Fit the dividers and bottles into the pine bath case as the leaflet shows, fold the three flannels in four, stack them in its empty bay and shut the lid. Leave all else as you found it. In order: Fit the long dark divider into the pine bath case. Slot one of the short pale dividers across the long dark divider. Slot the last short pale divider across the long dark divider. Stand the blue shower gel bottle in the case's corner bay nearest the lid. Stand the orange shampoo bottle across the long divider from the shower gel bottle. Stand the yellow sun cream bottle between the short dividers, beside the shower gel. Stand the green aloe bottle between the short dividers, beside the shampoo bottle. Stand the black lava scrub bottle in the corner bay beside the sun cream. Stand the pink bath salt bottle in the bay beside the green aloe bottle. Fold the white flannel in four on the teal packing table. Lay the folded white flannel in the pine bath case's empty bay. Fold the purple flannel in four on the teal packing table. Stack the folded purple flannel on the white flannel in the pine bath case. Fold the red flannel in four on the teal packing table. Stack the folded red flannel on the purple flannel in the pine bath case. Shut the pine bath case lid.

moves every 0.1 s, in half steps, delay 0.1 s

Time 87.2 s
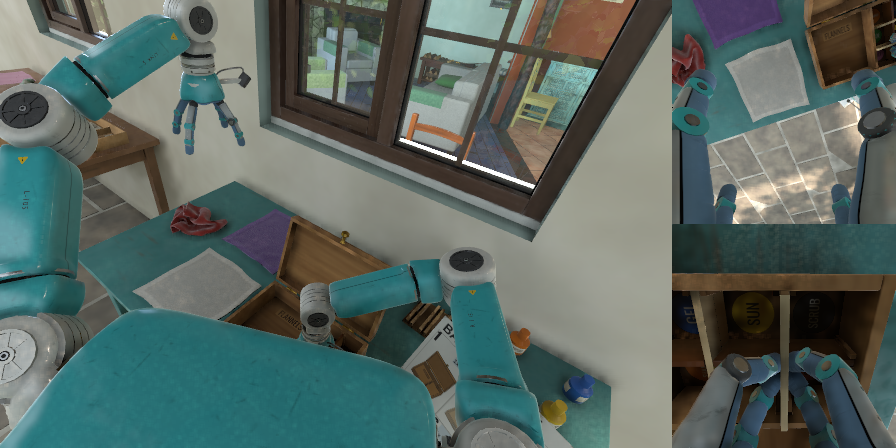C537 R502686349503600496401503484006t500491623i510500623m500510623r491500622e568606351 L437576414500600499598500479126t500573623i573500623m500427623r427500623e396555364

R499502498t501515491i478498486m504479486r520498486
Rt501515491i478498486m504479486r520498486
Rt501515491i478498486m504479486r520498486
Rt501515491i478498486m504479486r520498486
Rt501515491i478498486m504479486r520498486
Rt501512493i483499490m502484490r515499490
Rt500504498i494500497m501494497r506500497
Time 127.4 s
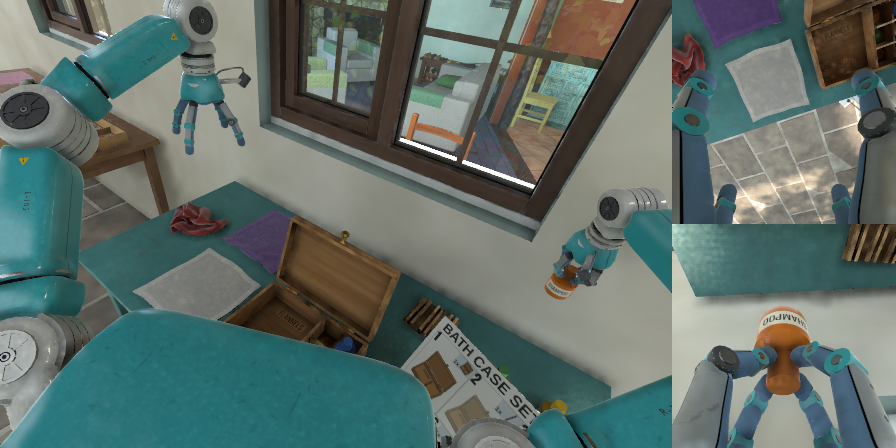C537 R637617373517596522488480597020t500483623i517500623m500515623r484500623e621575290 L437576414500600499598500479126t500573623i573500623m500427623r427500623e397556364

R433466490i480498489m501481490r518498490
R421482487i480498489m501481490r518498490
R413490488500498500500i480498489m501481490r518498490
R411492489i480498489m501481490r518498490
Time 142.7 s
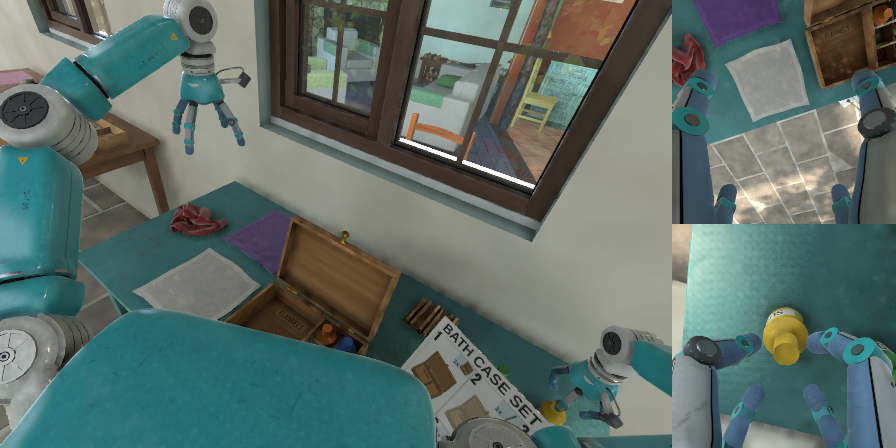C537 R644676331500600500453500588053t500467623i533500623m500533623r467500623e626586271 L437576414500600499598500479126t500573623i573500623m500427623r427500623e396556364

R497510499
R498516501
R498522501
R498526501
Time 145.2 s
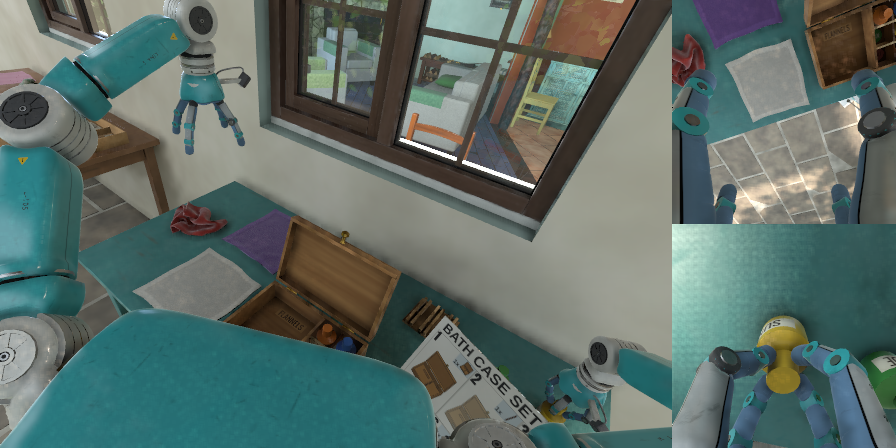C537 R643685331500600500453500588023t500482623i518500624m500517624r482500624e627589275 L437576414500600500598500479126t500573623i573500623m500427623r427500623e396556364

Rt500511496i484500493m500485493r511500494
Rt500512495i482500492m500483492r514500492
hold
hold
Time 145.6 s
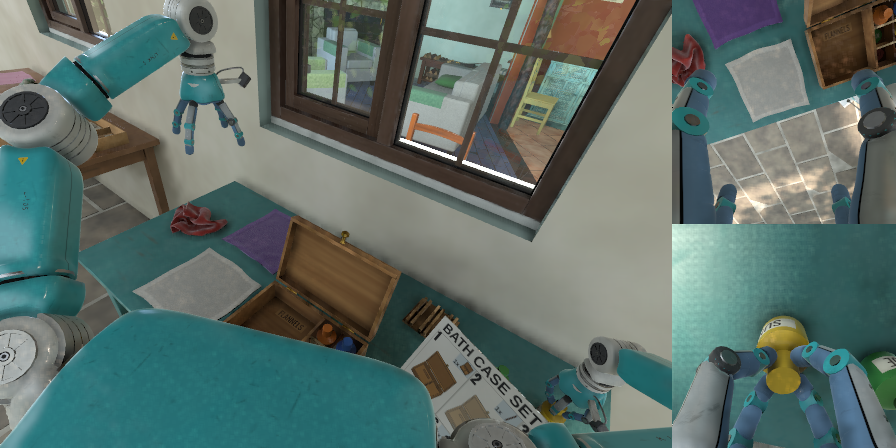C537 R643685331500600500453500588020t500483623i516500624m500516623r483500623e627589275 L437576414500600499598500479126t500573623i573500623m500427623r427500623e396556364

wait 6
R499494498
R499488498
R500480500
R500474500
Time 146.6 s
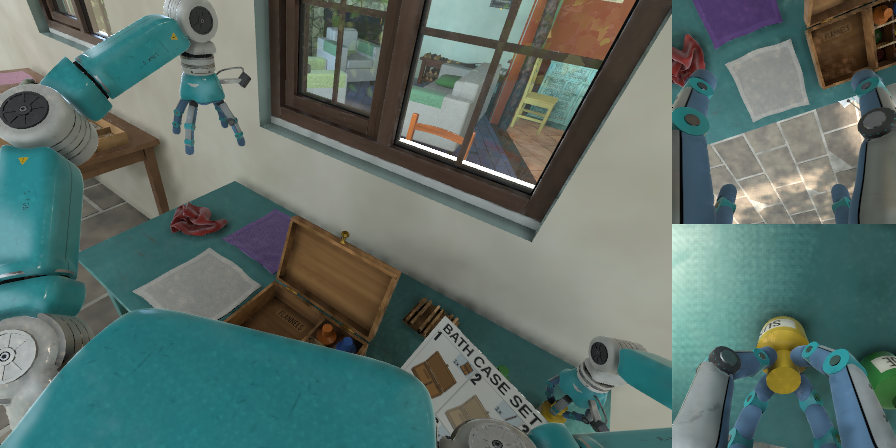C537 R643685331500600500452500588020t500483623i516500624m500516623r483500623e627588274 L437576414500600499598500479126t500573623i573500623m500427623r427500623e396556364

R499470498t500511495m499484492r512500494
R499470496t500512494i482500490m499482491r514500493
R499478498t500514493i480500489m499480489r516500491
R500486500t500515492i478500487m499479488r518500490
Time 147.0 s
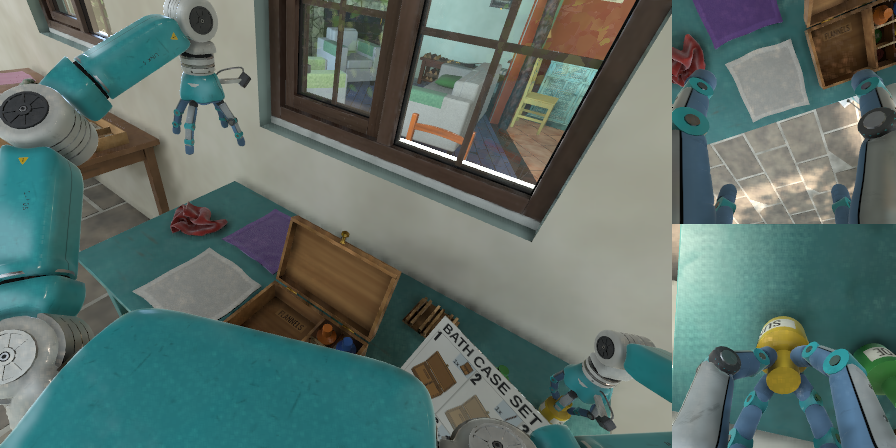C537 R643679331500600500453500588020t500483623i516500624m500516623r483500623e626587272 L437576414500600499598500479126t500573623i573500623m500427623r427500623e396556364

R500492500i478500488m499479488
Rm499479488
R499496498m499479488
Rm499479488
R499496498m499479488
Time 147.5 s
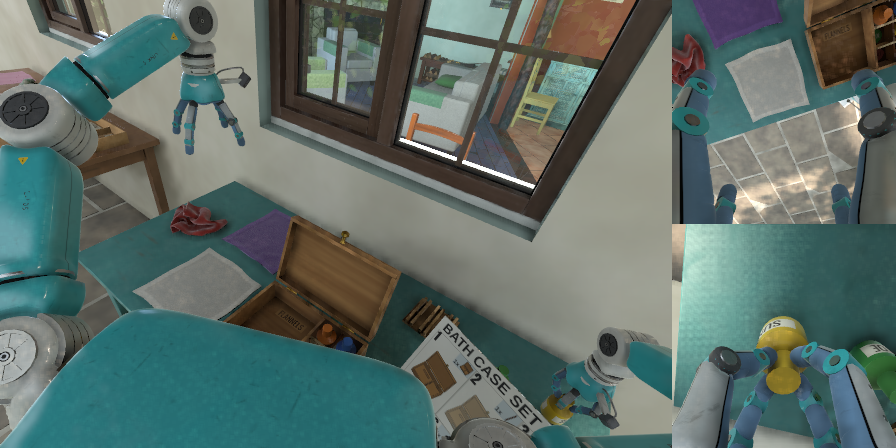C537 R643678331500600500453500588019t500483623i516500623m500516623r484500623e626586271 L437576414500600500598500479126t500573623i573500623m500427623r427500623e396556364

R499490498m499479488r517501491
R499482498m498479488
R497468499m498479488r517501491
R497454499i478501488m498479488r517501491
R497436499i478501488m498479488r517501491
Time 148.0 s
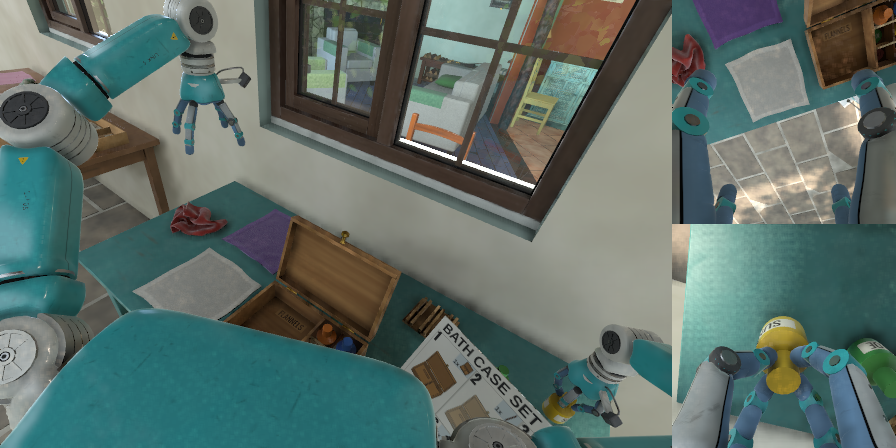C537 R643674331500600500453500588019t500483623i516500623m500516623r484500623e626585270 L437576414500600499598500479126t500573623i573500623m500427623r427500623e396556364

R496424499i478501488m498479488r517501491
R496416499i478501488m498479488r517501491
R496410499m498479488r517501491
R496408499m498479488r517501491
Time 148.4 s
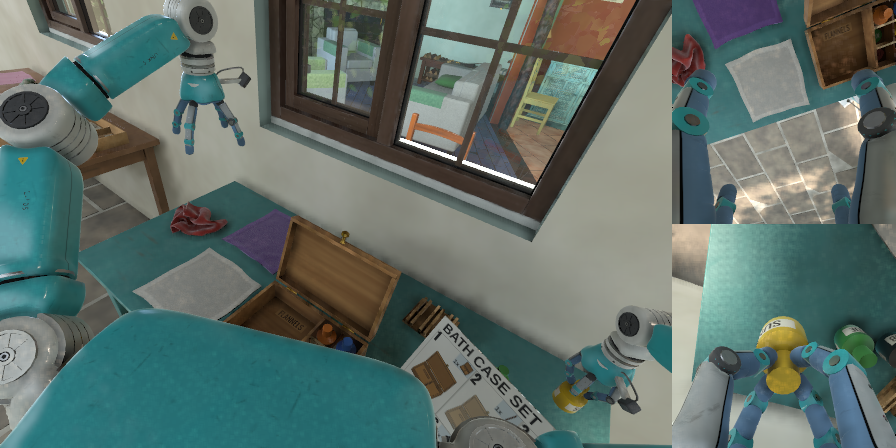C537 R643660331500600500453500588019t500483623i516500623m500516623r484500623e625582265 L437576414500600499598500479126t500573623i573500623m500427623r427500623e396556364

R496408499i478501487m498479488r517501491
R496410499499498503500i478501487m498479488r517501491
R495410498i478501487m498479488r517501491
R496408499500500500500i478501487m498479488r517501491
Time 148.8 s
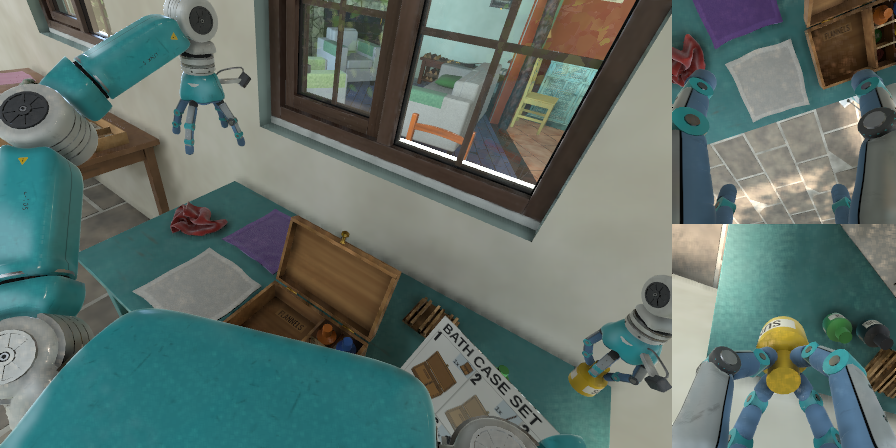C537 R642641332500600500452500588019t500483623i516500623m500516623r484500623e623580262 L437576414500600500598500479126t500573623i573500623m500427623r427500623e396556364

R496408499i478501488m498479488r517501492
R491412499i478501488m497479488r517501492
R487418500500496500500i478501488m497479488r517501492
R477430502500492500500i478501487m497479488r517501491
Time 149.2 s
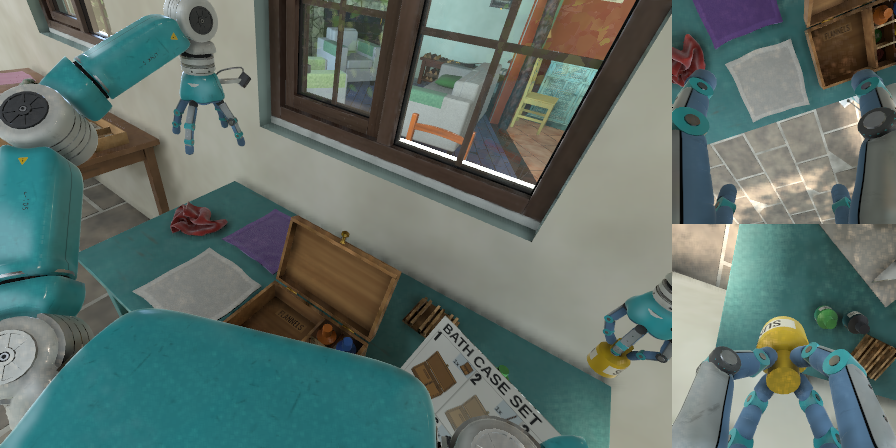C537 R640622332500600500452500588019t500483623i516500623m500516623r483500623e623578262 L437576414500600500598500479126t500573623i573500623m500427623r427500623e396556364

R463444504500490500500i478501487m497479488r517501491
R445462507500484500500i478501487m497479488r517501491
R429478508500478500500t499515492i478501487m497479488r517501491
R419490509500476500500t499515492i478501487m497479488r517501491
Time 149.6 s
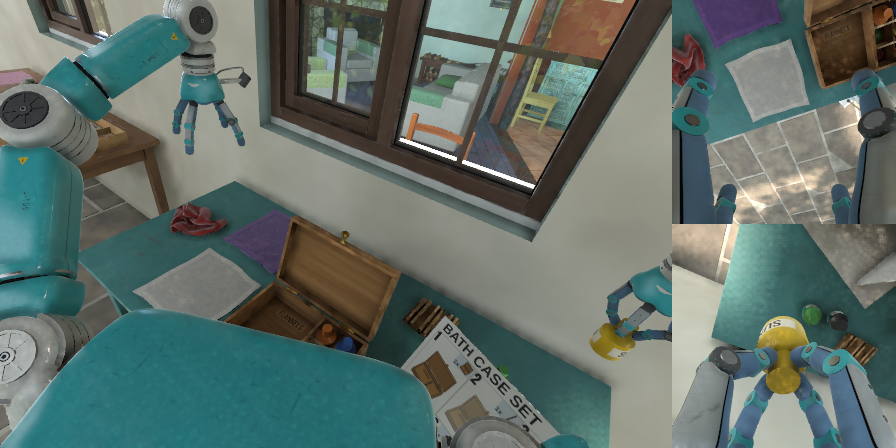C537 R633610333500600500445500584019t500483623i516500623m500516623r483500623e623577264 L437576414500600500598500479126t500573623i573500623m500427623r427500623e396556364

R414494509500474500500t499515492i478501488m497479488r517501492
R412498510500472500500t499515492i478501488m497479488r517501492
R410498510500472500500t499515492i478501488m497478488r517501492
R410498510500472500500t499515492i478501488m497478488r517501491e499488526
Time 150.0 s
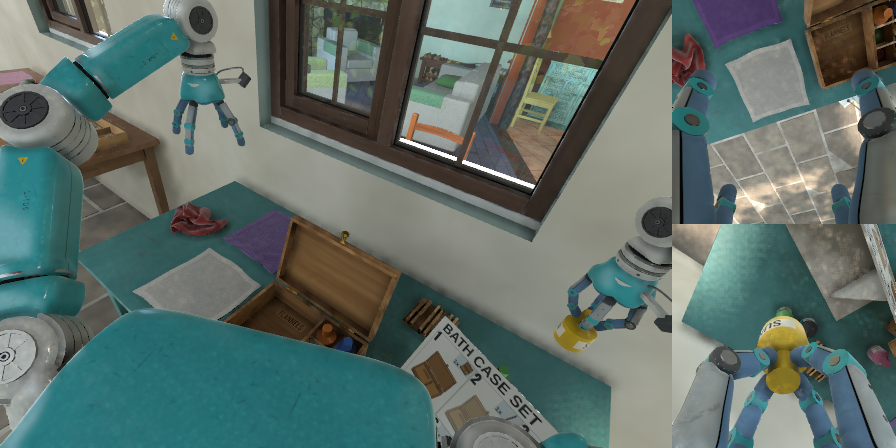C537 R615609335500600500430500572019t500483623i516500623m500516623r483500623e623576266 L437576414500600499598500479126t500573623i573500623m500427623r427500623e396556364

R412498510501472502500t499515492i478501488m497478488r517501491e497486529
R412498510499472503500t499515492i478501488m497479488r517501491e496486537
R412498510498474501500t499515492i478501488m497479488r517501491
R412498510500474500500t499515492i478501487m497479487r517501491
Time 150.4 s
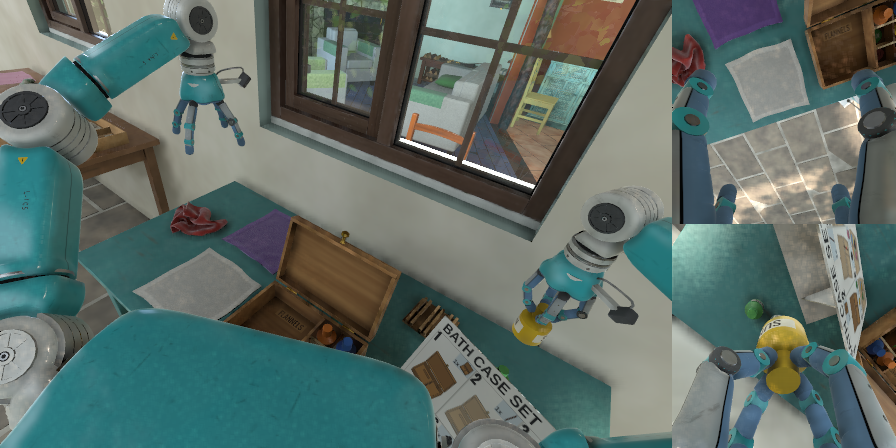C537 R596609338500600499417500555019t500483623i516500624m500516623r483500623e622574273 L437576414500600500598500479126t500573623i573500623m500427623r427500623e396556364

R410498510501472502500t499515492i478501487m497478487r517501491
R410498510501472502500t499515492i478501488m497478488r517501491
R412498510500472500500t499515492i479501488m497479488r517501491
R412498510500472500500t499515492i479501488m496479488r517501491
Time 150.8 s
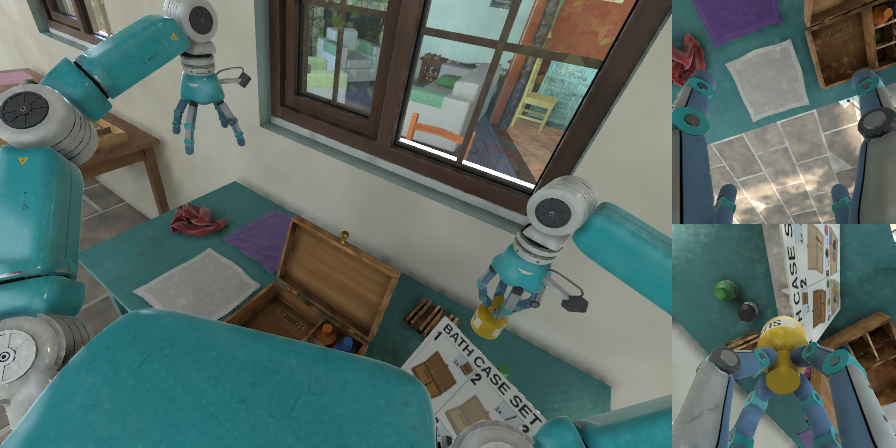C537 R577609340500600499407500538019t500483623i516500624m500516623r483500623e621571284 L437576414500600500598500479126t500573623i573500623m500427623r427500623e397556364

R410498510500472500500t499515492i479501488m496479488r517501491e473478567
R410496510501472502500t499515492i479501488m496479488r517501491e466476567
R412496508501472502500t499515492i479501488m496479488r517501491
R412498508500474500500t499515492i479501488m496479488r517501491
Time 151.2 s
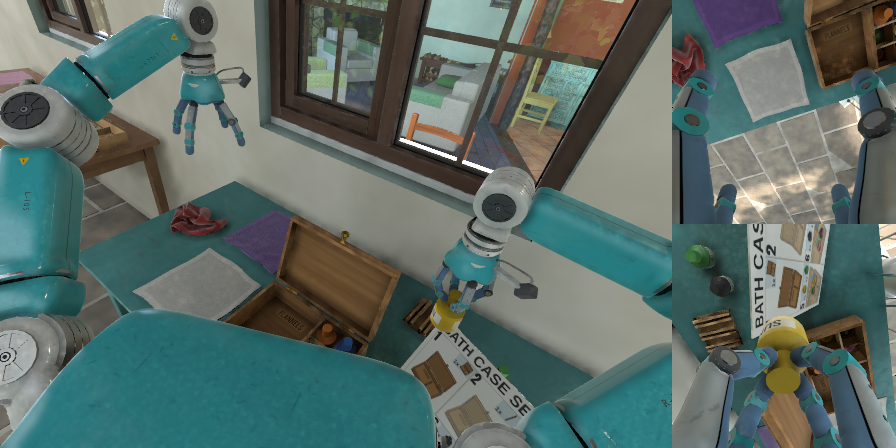C537 R558610343500600499401501517019t500483623i516500624m500516623r483500623e615566299 L437576414500600499598500479126t500573623i573500623m500427623r427500623e397556364

R412500510500474500500t499515492i479501488m496479488r517501491
R415502511501474502500t499515492i479501488m496479488r517501491
R419508510501476502500t499515492i479501488m496479488r517501491e447488561
R427520509500480500500t499515492i479501488m496479488r517501491
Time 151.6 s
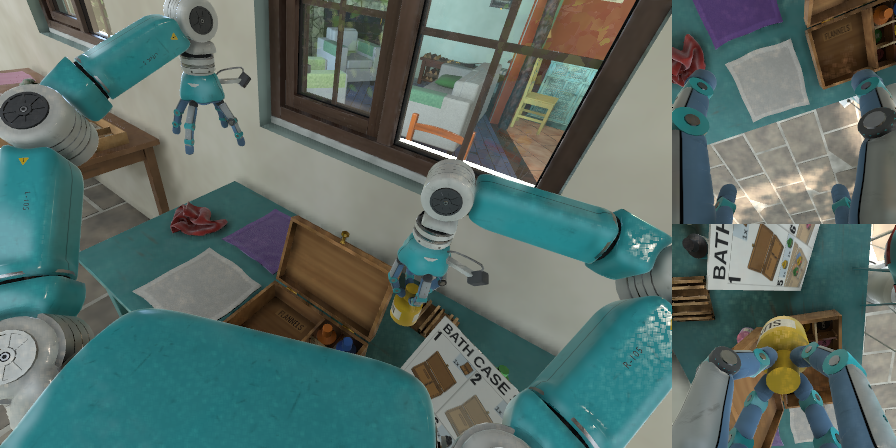C537 R539610345500600499400500498019t500483623i516500624m500516623r483500623e605563315 L437576414500600500598500479126t500573623i573500623m500427623r427500623e397556364

R433532509500484500500t499515492i479501488m496479488r517501491
R442550510t499515492i479501488m496479488r517501491
R453562510501496502500t499515492i479501488m496479488r517501491
R458570508t499515492i479501488m496479488r517501491
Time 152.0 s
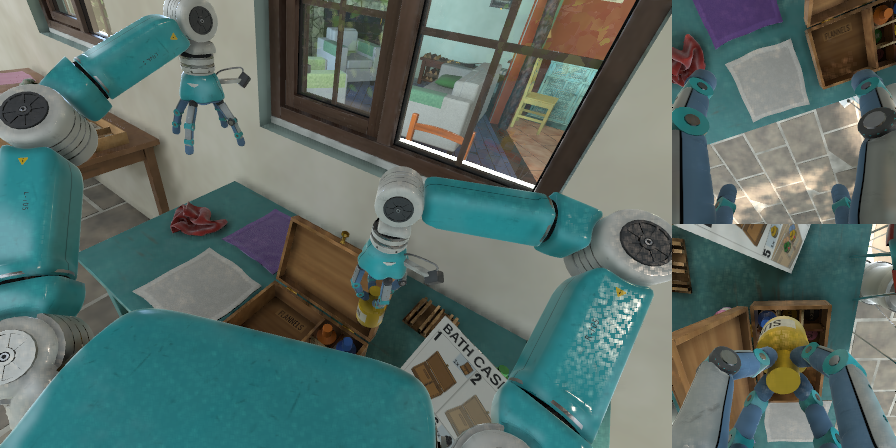C537 R525618347500600499401500486019t500483623i516500624m500516623r483500623e594564327 L437576414500600500598500479126t500573623i573500623m500427623r427500623e397556364

R460572508t499515492i479501488m496479488r517501491e463526540
R465576508t499515492i479501488m496479488r517501491
R470576506t499515492i479501488m496479488r517501491
R478580504t499515492i479501488m496479488r517501491
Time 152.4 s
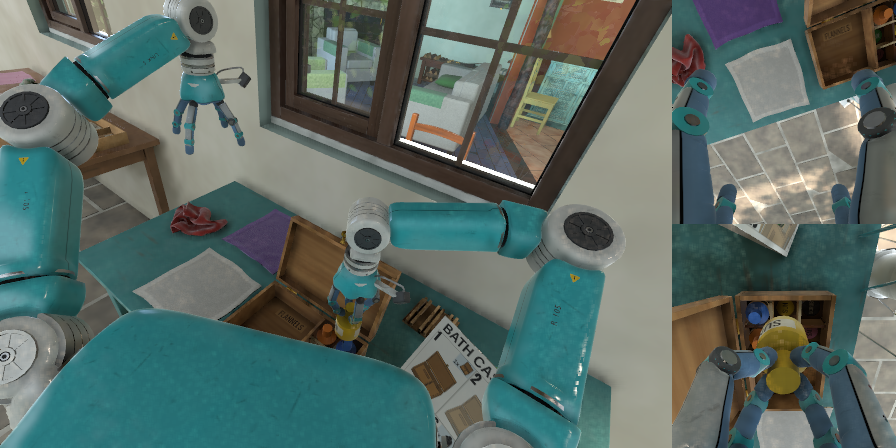C537 R516634350500600499401500485019t500483623i516500624m500516623r483500623e587570336 L437576414500600500598500479126t500573623i573500623m500427623r427500623e397556364

R486580503t499515492i479501488m496479488r517501491
R494580500t499516492i479501488m496479488r517501491
R497574499t499516492i479501488m496479488r517501491
R499560498t499515492i479501488m496479488r517501491e492534513
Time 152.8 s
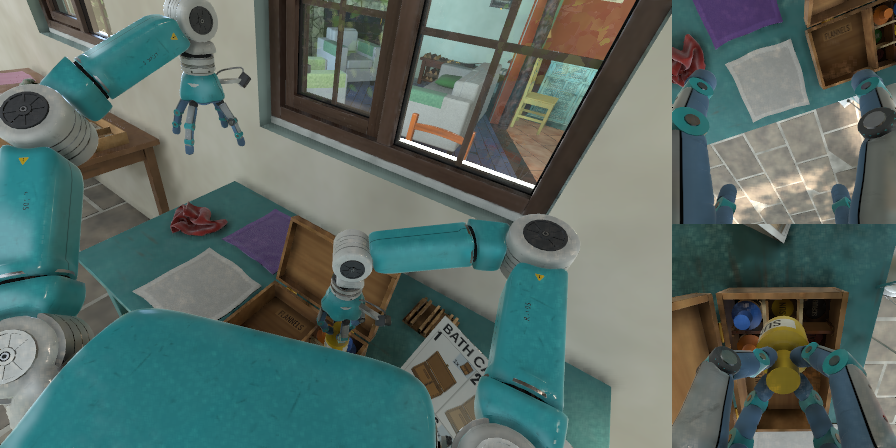C537 R513652351500600499401500485019t500483623i516500624m500516623r483500623e583580342 L437576414500600499598500479126t500573623i573500623m500427623r427500623e397556364

R499546498t499515491i479501488m496479487r517501491e493522509
R499530498t499515491i479501488m496479487r517501491
R499518498t499515491i479501488m496479487r517501491
Rt499515492i479501488m495479488r517501491
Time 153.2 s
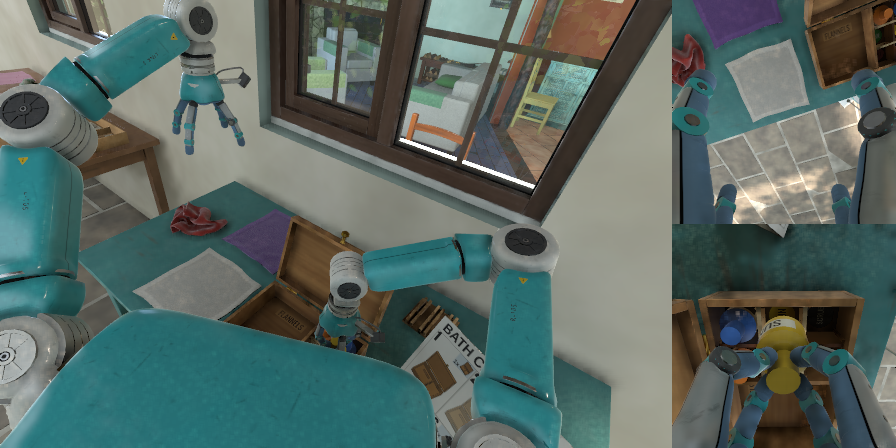C537 R513663351500600499401500485019t500483623i516500624m500516623r483500623e581586344 L437576414500600499598500479126t500573623i573500623m500427623r427500623e396556364

Rt499515492i479501488m495479488r517501491
R499496498t499515492i479501488m495479488r517501491
Rt499515492i479501488m495479488r517501491
Rt499515492i480501488m495479488r517502491
R502498499t499515492i480501488m495479488r517502491
R502500499t499515492i480501488m495479488r517502491
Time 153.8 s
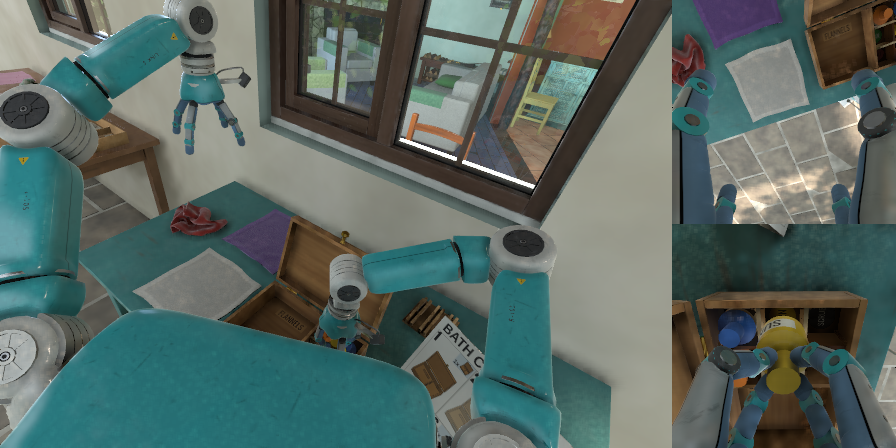C537 R513664351500600499401500485019t500483623i516500623m500516623r484500623e581587345 L437576414500600499598500479126t500573623i573500623m500427623r427500623e397556364

R499504498t499515492i480502489m495479488r517502491
R499508498t499515492i480502489m495479488r517502491
R499508498t499515492i480502489m495479488r517502491
R501508497t499515492i480502489m495479488r517502491
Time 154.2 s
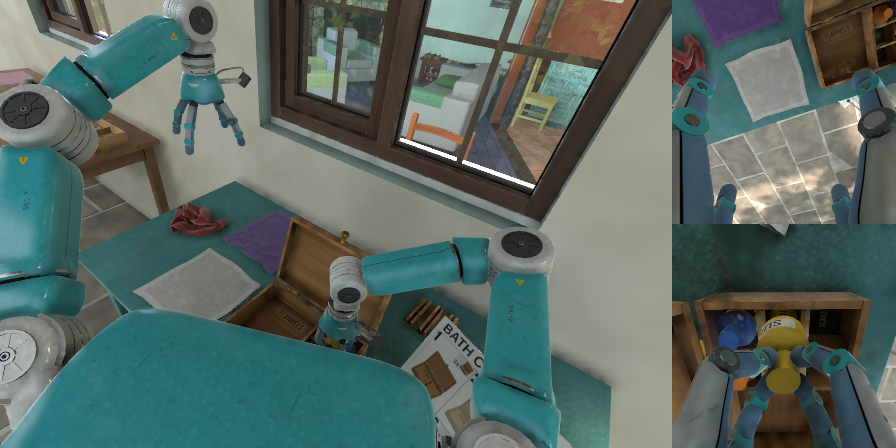C537 R513666351500600499401500485019t500483623i516500623m500516623r484500623e581588345 L437576414500600499598500479126t500573623i573500623m500427623r427500623e397556364

R501508497502502499500t499515492i480502489m495479488r517502491
R499508498t499515492i480502489m495479488r517502491
R499508498t499515492i480502489m495479488r517502491
R499510498t499515492i480502489m495479488r517502491
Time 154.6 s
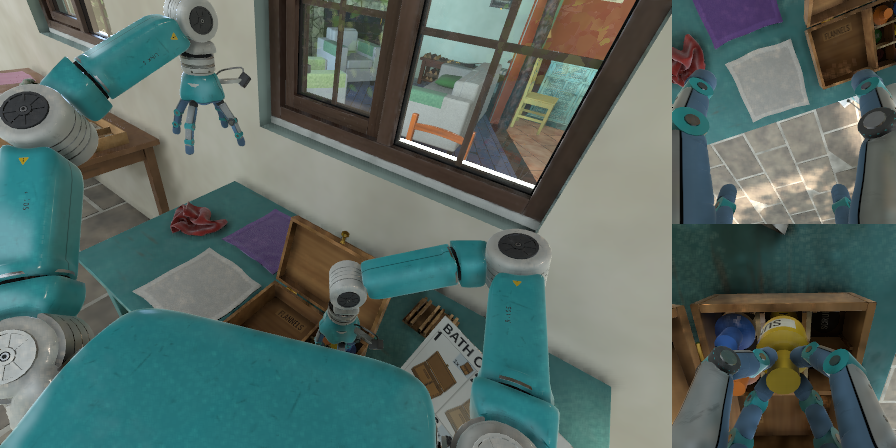C537 R513669351500600500401500486019t500483623i516500623m500516623r484500623e581589345 L437576414500600499598500479126t500573623i573500623m500427623r427500623e397556364

R499510498t499515492i480502489m495479488r517502491
R499508498t499515492i480502489m495479488r517502491
R499508498t499515492i480502489m495479488r517502491
R499508498t499515492i480502489m495479488r517502491
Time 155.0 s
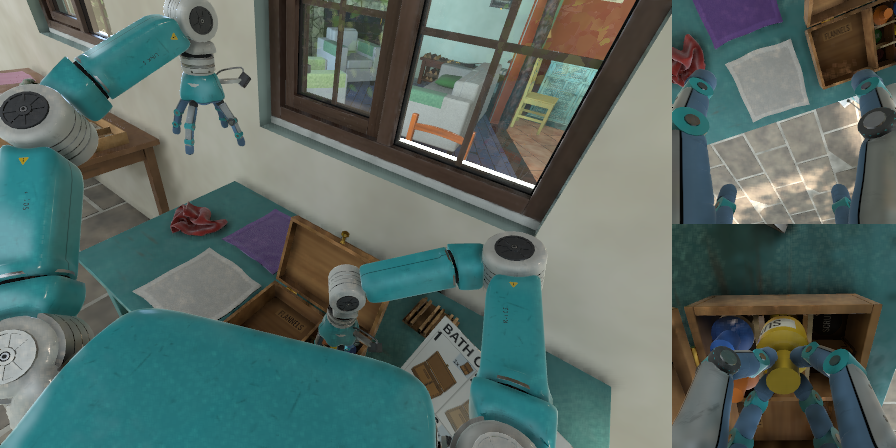C537 R513671351500600500401500486019t500483623i516500623m500516623r484500623e581591346 L437576414500600499598500479126t500573623i573500623m500427623r427500623e397556364

R499508498t499515492i480502489m495479488r517502491
R499508498t499515492i480502489m495479488r517502491
R499508498t499515492i480502489m495479488r517502491
R502508499t499515492i480502489m495479488r517502491
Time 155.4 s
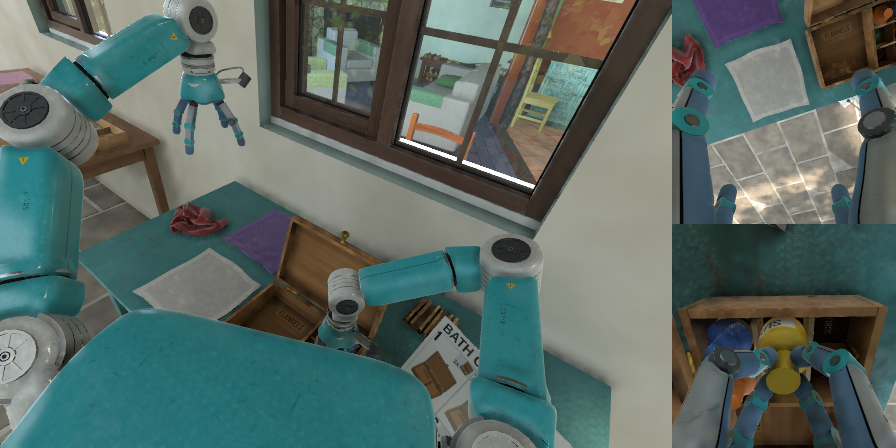C537 R513674351500600500401500486019t500483623i516500623m500516623r484500623e580593346 L437576414500600499598500479126t500573623i573500623m500427623r427500623e397556364

R502508499t499515492i480502489m495479488r517502491
R499508498t499515492i480502489m495479488r517502491
R499508498t499515492i480502489m495479488r517502491
R499508498t499515492i480502489m494479488r517502491
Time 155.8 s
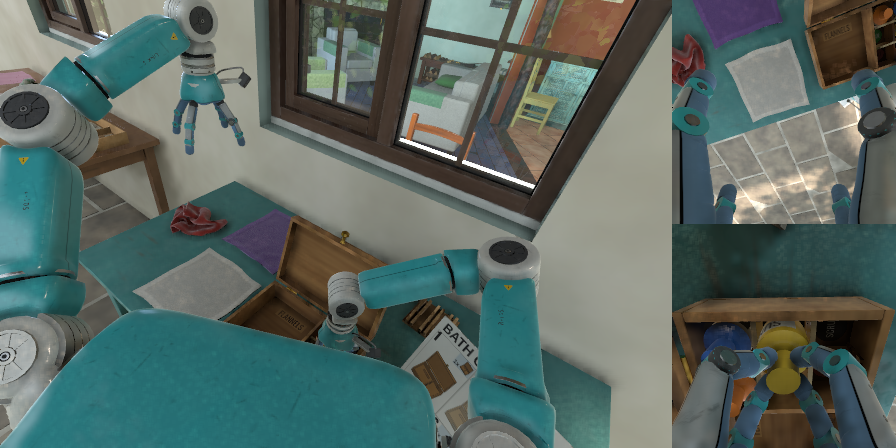C537 R513676351500600500401500486019t500483623i516500623m500516623r484500623e580595346 L437576414500600499598500479126t500573623i573500623m500427623r427500623e397556364

R499510498t499515492i481502489m494479488r517502491
R499510498t499515492i481502489m494479487r517502491
R499508498t499515492i481502489m494479487r517502491
R499508498t499515492i480502490m494479488r518502491
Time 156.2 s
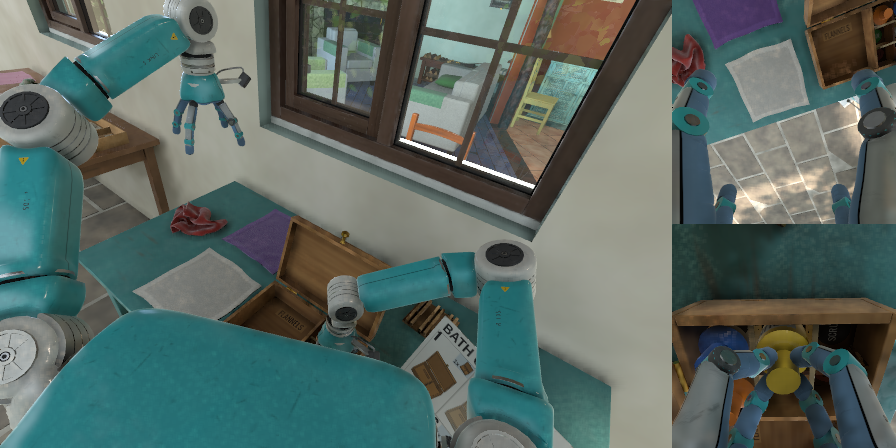C537 R513679351500600500401500486019t500483623i516500623m500516623r484500623e580597347 L437576414500600499598500479126t500573623i573500623m500427623r427500623e397556364

R499508498t499515492i481502490m494479488r517502491
R499508498t499515492i481502489m494479488r517502491
R499508498t499515492i480502489m494479488r518502491
R499508498t499515492i480502489m494479488r518502491
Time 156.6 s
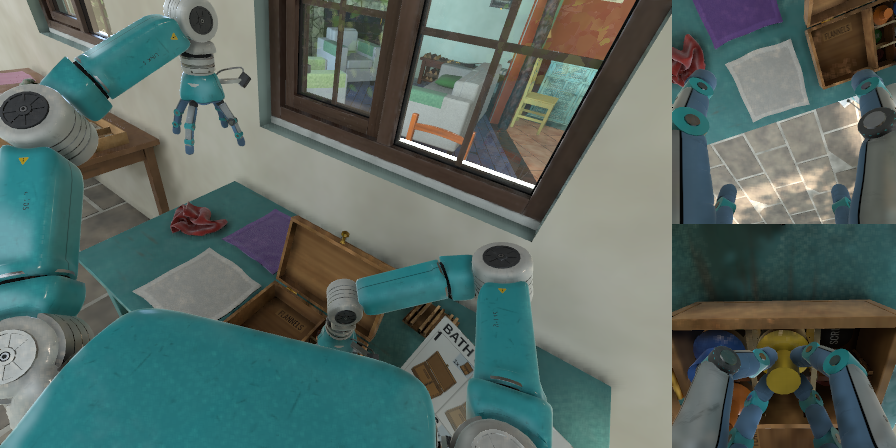C537 R513681351500600500401500486019t500483623i516500623m500516623r484500623e579598347 L437576414500600499598500479126t500573623i573500623m500427623r427500623e397556364

R500508500t499515492i480502489m494479488r517502491
R500508500t499515492i480502489m494479488r517502491
R499508498t499515492i481502489m494479488r517502491
R499496498t499515492i481502489m494479487r517502491
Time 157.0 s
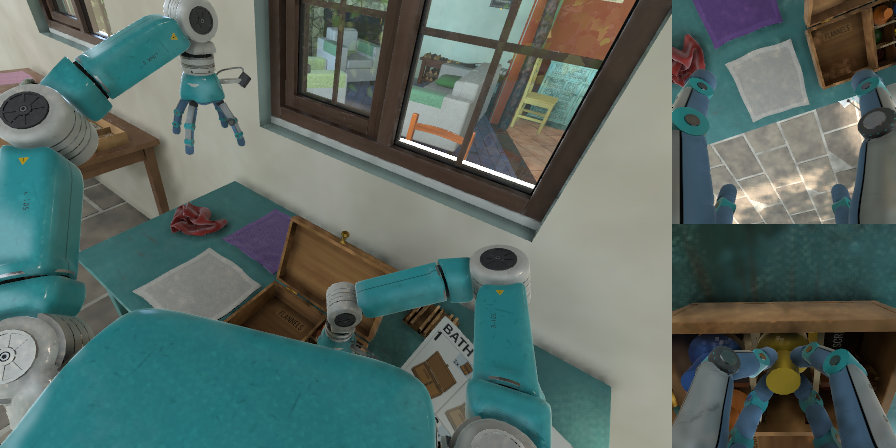C537 R513683351500600500401500486019t500483623i516500623m500516623r484500623e579600347 L437576414500600499598500479126t500573623i573500623m500427623r427500623e397556364

Rt499515492i481502490m494479488r516502492
Rt499515492i481502490m494479488r516502492
Rt499515492i481502490m494479488r517502492
Rt499515492i481502489m494479487r517502491
Rt499515492i481502490m494479488r517502491
Rt499514492i482502490m495479488r517502491
R501498497t500507497i491501496m497490495r508501496
Rt500499500i500500501m500500501r500500501
Rt500498500i502500500m500502500r498500500
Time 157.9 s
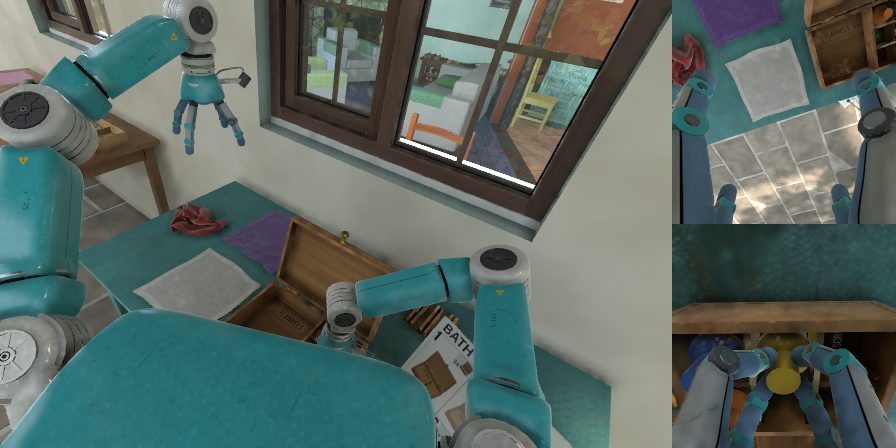C537 R513683351500600500401500486020t500483623i516500623m500516623r483500623e579600347 L437576414500600499598500479126t500573623i573500623m500427623r427500623e397556364

Rt500497500i503500500m500503500r497500500
Rt500497499i504500499m500503499r496500499
Rt500492500i510500499m500510499r491500499
Rm500509500
Ri507500500r493500500
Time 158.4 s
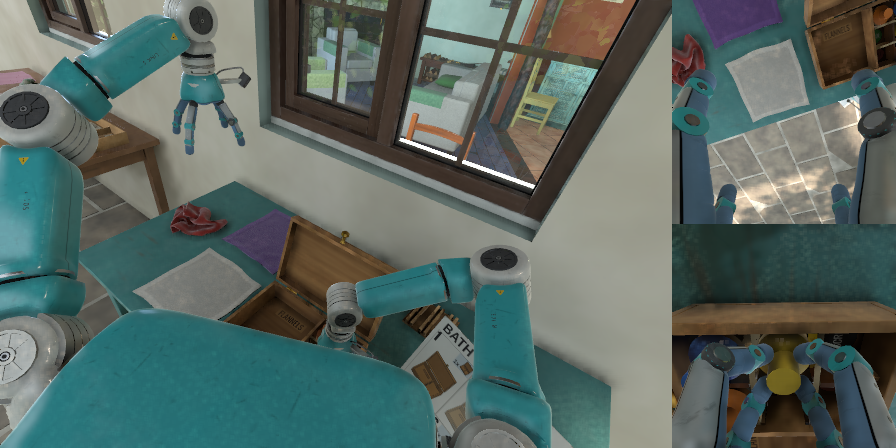C537 R513683351500600500401500486029t500478622i521500623m500520623r479500623e579600347 L437576414500600499598500479126t500573623i573500623m500427623r427500623e397556364

hold
Rt500499500
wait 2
R499490498t500494500i505500500m500505500r495500500
R499482498m500506500
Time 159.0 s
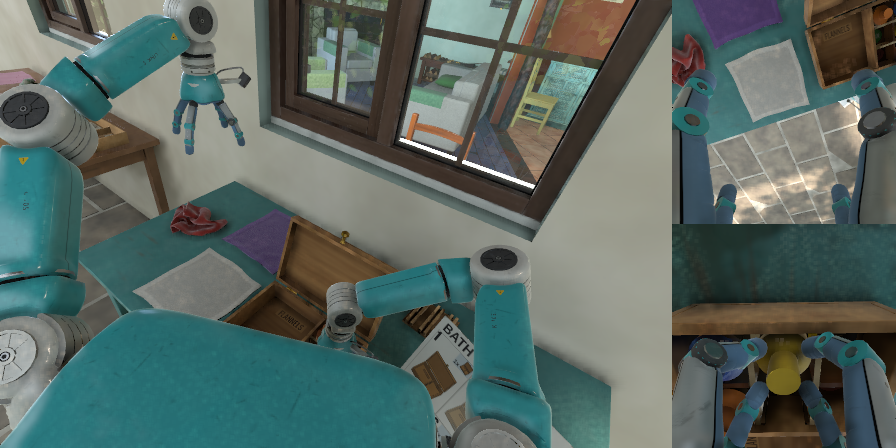C537 R513683351500600500401500486042t500473623i528500623m500527623r472500623e579600347 L437576414500600499598500479126t500573623i573500623m500427623r427500623e397556364

R499468498i505500500
R499454498
R499436498
R501424497
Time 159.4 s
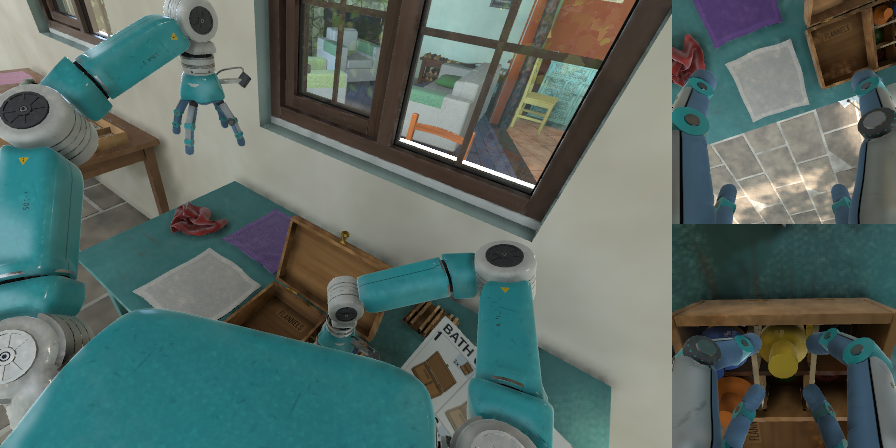C537 R513677351500600500401500486053t500467623i533500623m500533623r468500623e580596346 L437576414500600499598500479126t500573623i573500623m500427623r427500623e397556364

R502414499
R504410499
R504408499
R504408499e507440478
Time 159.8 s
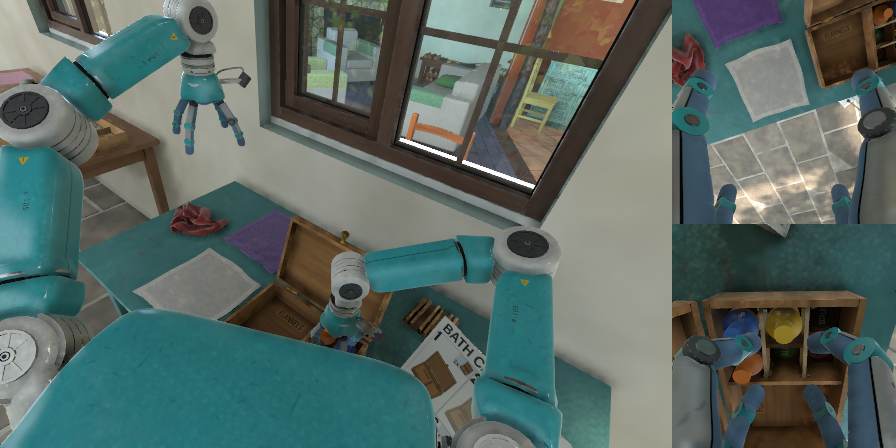C537 R514660351500600500401500486053t500467623i533500623m500533623r467500623e583586344 L437576414500600499598500479126t500573623i573500623m500427623r427500623e397556364

R506408498
R506408498
R508410497
R512414498
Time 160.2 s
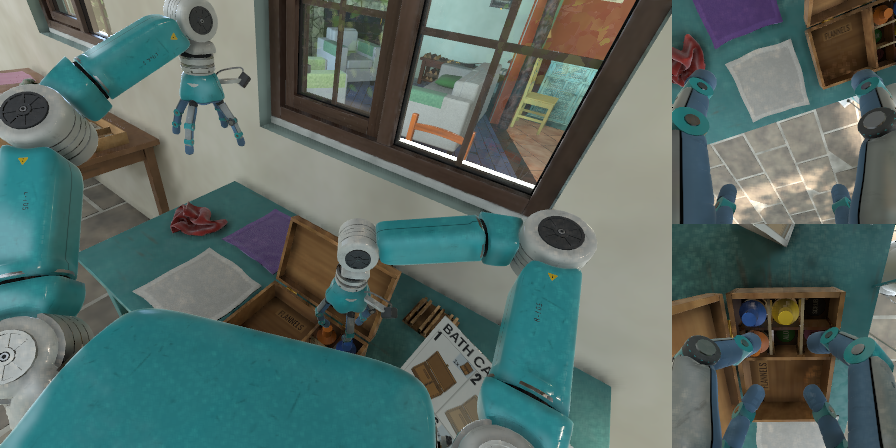C537 R515641351500600500401500486053t500467623i533500623m500533623r467500623e585574339 L437576414500600499598500479126t500573623i573500623m500427623r427500623e397556364

R523424498499504498500
R535434498499508498500
R554450496500514500500
R570464494500518500500e556488449
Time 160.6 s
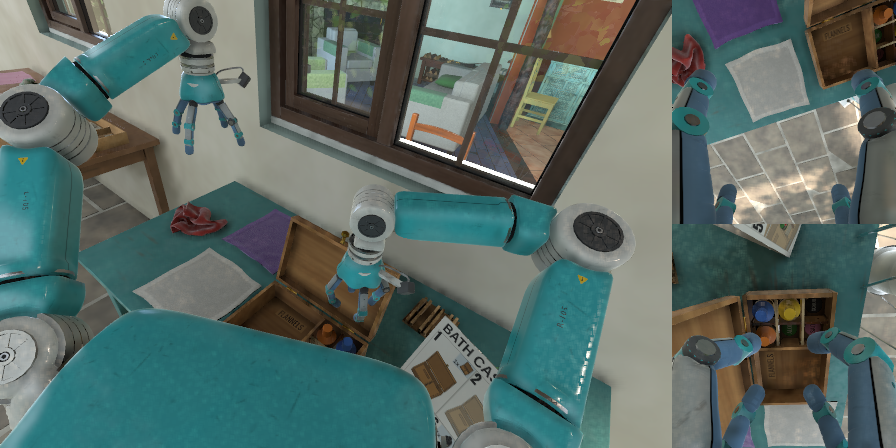C537 R519625351501600500401501489053t500467623i533500623m500533623r467500623e589567332 L437576414500600499598500479126t500573623i573500623m500427623r427500623e397556364

R581474495500522500500e560494441
R585478496500524500500e562500436
R587482495500524500500
R588482497499524498500
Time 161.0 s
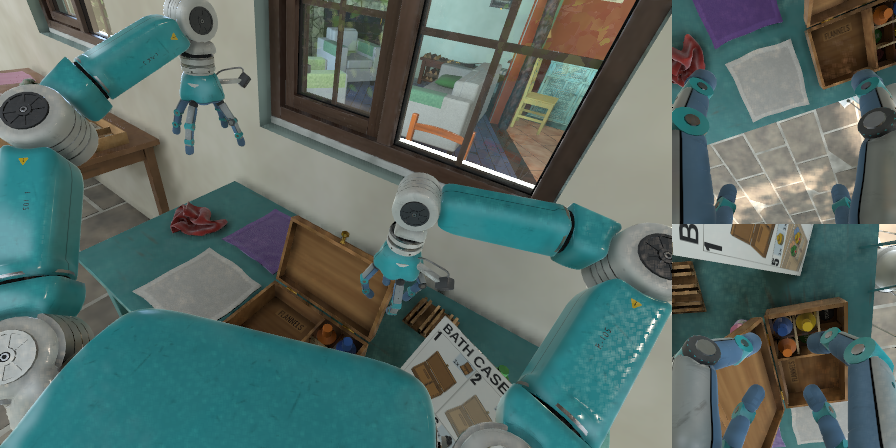C537 R536619350500600500400500504053t500467623i533500623m500533623r467500623e602566320 L437576414500600499598500479126t500573623i573500623m500427623r427500623e397556364

R588482497500524500500
R588482497500524500500
R588484497500522500500
R588486497499520498500
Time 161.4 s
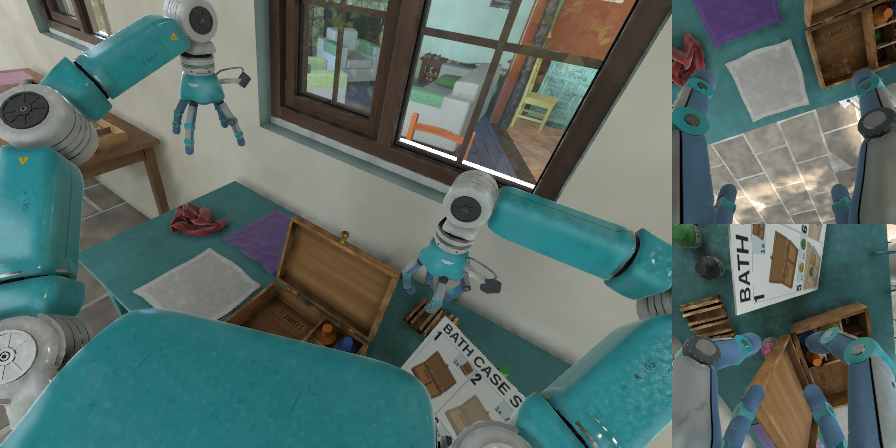C537 R555615350500600500402500522053t500467623i533500623m500533623r467500623e613568306 L437576414500600499598500479126t500573623i573500623m500427623r427500623e397556364

R589492499499518498500e526508440
R587502499500514500500
R587508501500508500500
R588516503
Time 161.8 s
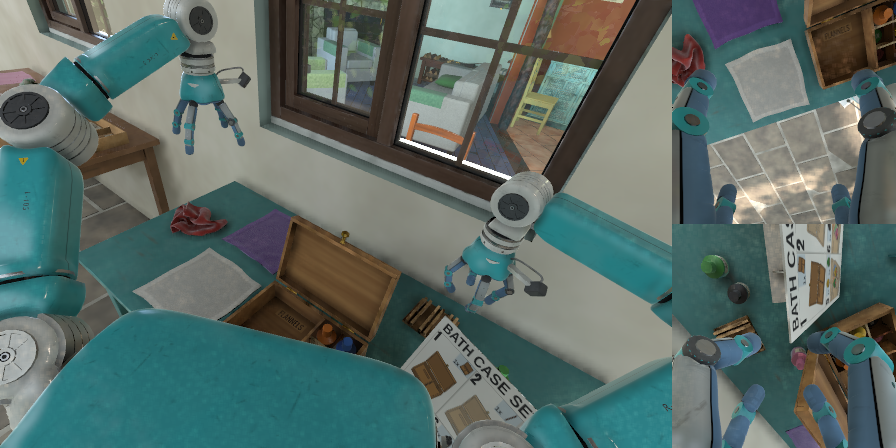C537 R574614350500600500406500535053t500467623i533500623m500533623r467500623e619571293 L437576414500600499598500479126t500573623i573500623m500427623r427500623e397556364

R586518504
R586520504501500497500
R584520504
R584522504
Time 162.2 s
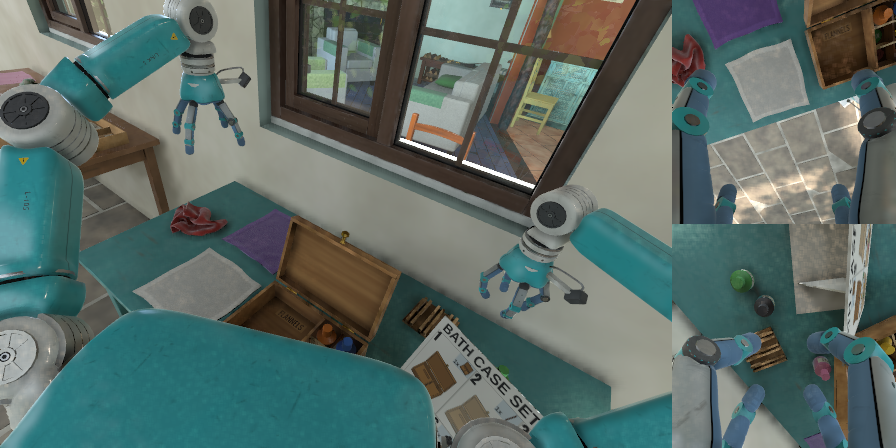C537 R593618350500600499407500536053t500467623i533500623m500533623r467500623e622575285 L437576414500600499598500479126t500573623i573500623m500427623r427500623e397556364

R580528504
R573534502
R558544501
R540556501
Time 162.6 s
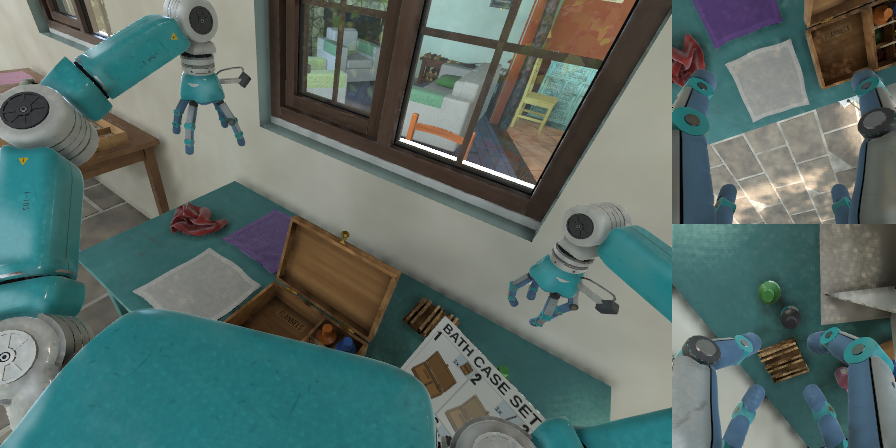C537 R610625351500600499407500536053t500467623i533500623m500533623r467500623e624578281 L437576414500600500598500479126t500573623i573500623m500427623r427500623e397556364

R525568500
R514578497e504512499
R508584497e503510503
R503586497
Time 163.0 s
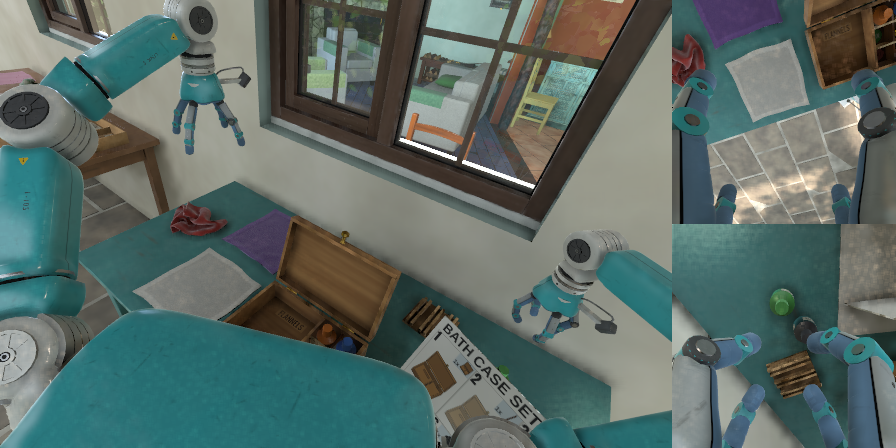C537 R616640352500600499407500536053t500467623i533500623m500533623r467500623e625581280 L437576414500600500598500479126t500573623i573500623m500427623r427500623e397556364

R501586497
R503586497
R503582497
R502576495
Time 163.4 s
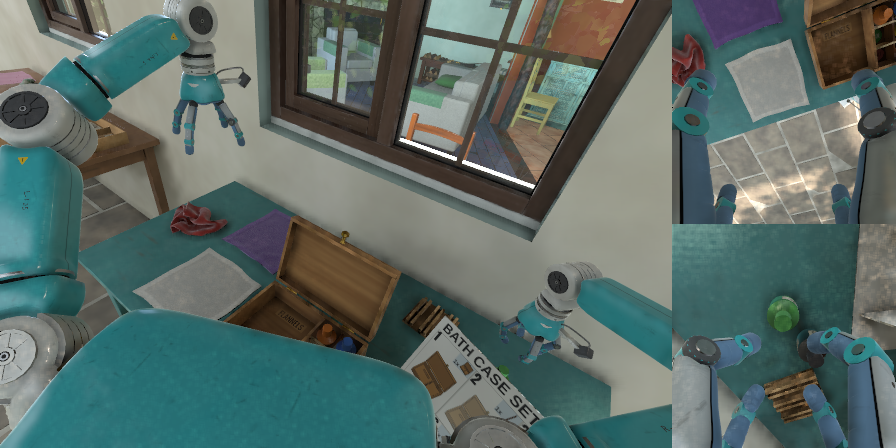C537 R617659351500600499407501536053t500467623i533500623m500533623r467500623e626585282 L437576414500600499598500479126t500573623i573500623m500427623r427500623e396555364

R503562497
R501548497
R501532497
R499518498
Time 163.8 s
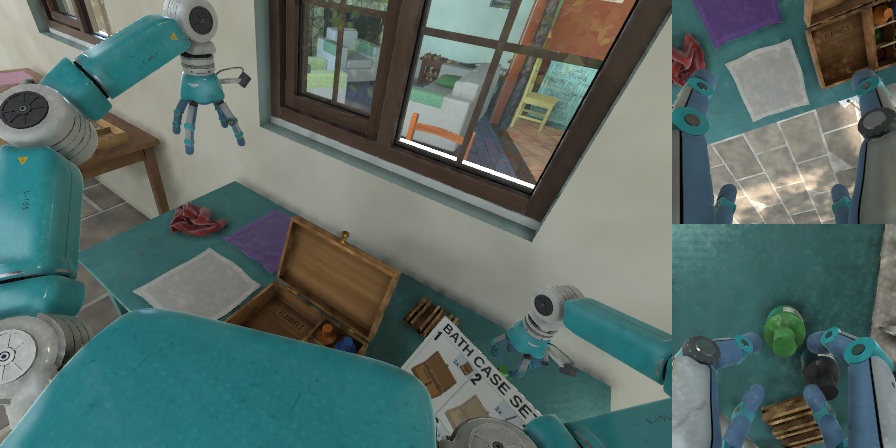C537 R618673351500600499407501536053t500467623i533500623m500533623r467500623e626590285 L437576414500600499598500479126t500573623i573500623m500427623r427500623e396555364

R499506498
hold
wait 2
R499500498
R500504500500502500500
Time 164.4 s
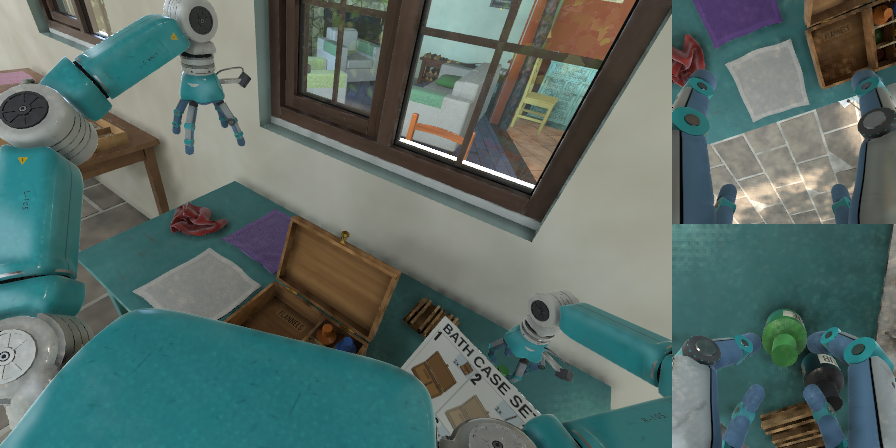C537 R618676351500600499407501536053t500467623i533500623m500533623r467500623e626591286 L437576414500600500598500479126t500573623i573500623m500427623r427500623e396555364

R498510501
R498516501
R499522498503500501500
R499526498
